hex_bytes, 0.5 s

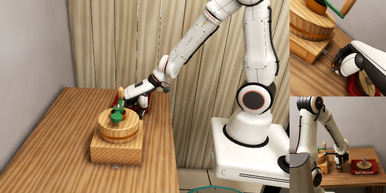R -35 616 942, -8 100 -1, -100 -8 -2, 19, tips 22 46 177, 33 87 178, 9 86 178, -14 58 94, -31 55 85. Base. Camera 641, 2 47 88, 100 -4 0

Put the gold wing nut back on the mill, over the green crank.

7FF7F0834800800800FFF7F584C8038017A1802800796801800800800800800800800800800
